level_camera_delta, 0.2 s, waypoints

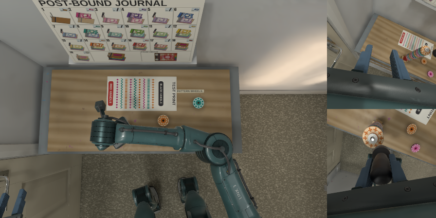R -145 820 21, 1 100 0, 82 0 57, 31. L -401 683 -149, -16 69 70, 97 0 23, 37. Base. Camera 1185, 1 99 13, 100 -1 0

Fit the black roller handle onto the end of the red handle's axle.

R501501502500500500469 L501499501500500500500 B500500515
